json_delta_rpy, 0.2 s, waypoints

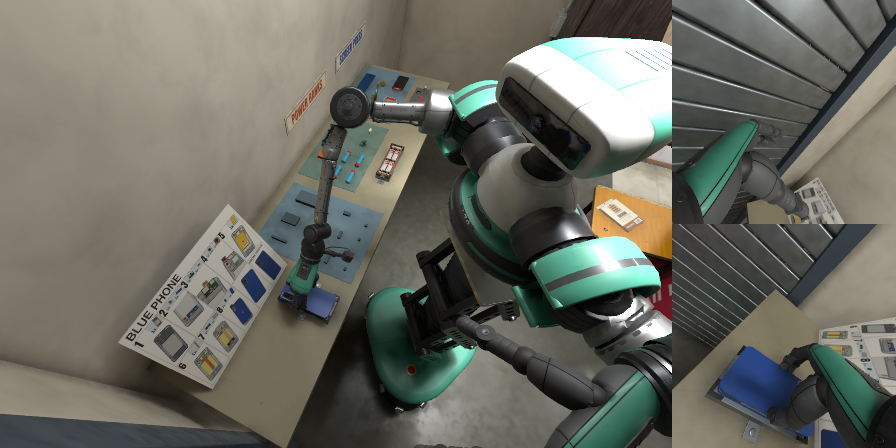R 469 -39 54, 3 1 -100, 59 81 3, 59, tips 14 12 125, 24 84 126, 7 87 126, -10 43 56, -22 42 51. L 333 321 686, 73 -55 -40, -61 -79 -3, 96, tips 15 12 123, 21 -106 124, 4 -106 125, -13 -107 122, -28 -104 102. Base. Camera 431 342 1000, -8 -55 -83, -98 17 -2

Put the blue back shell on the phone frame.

{"right": {"position": {"x": 0.1, "y": -0.4, "z": -4.3}, "rotation": {"roll": -0.2, "pitch": 0.5, "yaw": 0.0}, "grip": 0.46, "thumb": {"thumb_x": 1.3, "thumb_y": 13.1, "thumb_z": -1.1}, "index": {"index_x": -0.3, "index_y": -5.8, "index_z": -0.1}, "middle": {"middle_x": -0.4, "middle_y": -6.5, "middle_z": -0.6}, "ring": {"ring_x": -0.1, "ring_y": 0.3, "ring_z": -0.2}, "little": {"little_x": 0.4, "little_y": 0.0, "little_z": 0.0}}, "left": {"position": {"x": 0.1, "y": 0.2, "z": -0.1}, "thumb": {"thumb_x": -0.1, "thumb_y": 0.0, "thumb_z": 0.0}}, "base": {"forward": 0.0, "left": -0.1, "turn_left": 0.0}}
